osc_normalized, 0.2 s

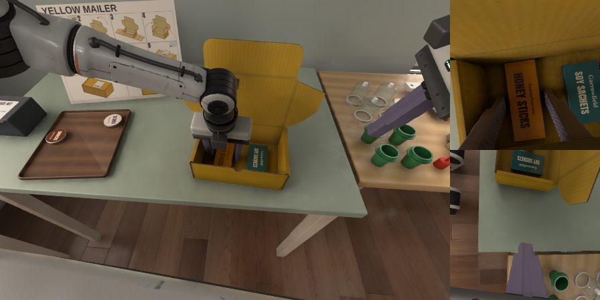R 462 -252 188, 18 13 -98, 98 -3 17, 0. L 478 63 18, 21 0 -98, -1 -100 0, 66. Base. Head 8 53. Camera 144 11 481, 60 9 -80, 15 -99 0

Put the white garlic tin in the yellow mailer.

[0.000, 0.000, 0.000, 0.000, 0.000, 0.000, 1.00, 0.000, 0.001, 0.249, 0.000, 0.000, 0.000, -0.03, 0.000, 0.000, 0.000, 0.000, 0.000]
